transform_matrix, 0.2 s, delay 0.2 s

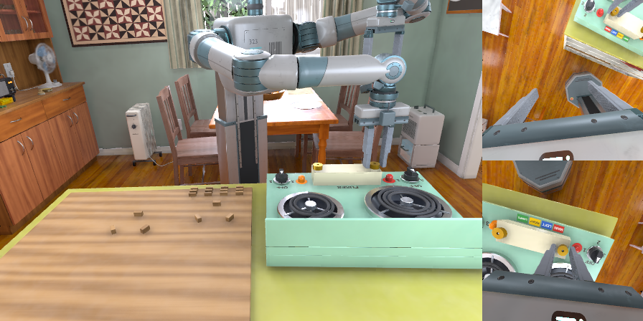R 687 10 119, 0 -1 -100, 42 91 -1, 35. L 459 264 329, 0 0 -100, 0 -100 0, 128. Base. Camera 1249 -691 507, -82 41 -40, 47 88 -5
right matrix: -0.907 0.420 -0.002 0.687 0.420 0.907 -0.008 0.010 -0.001 -0.008 -1.000 0.119; gripper: 0.035
left matrix: 1.000 0.000 -0.002 0.459 0.000 -1.000 0.000 0.264 -0.002 0.000 -1.000 0.329; gripper: 0.128
base: 0.000 0.000 0.000

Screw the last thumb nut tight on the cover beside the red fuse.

right matrix: -0.989 0.147 0.000 0.688 0.147 0.989 -0.009 0.009 -0.001 -0.009 -1.000 0.120
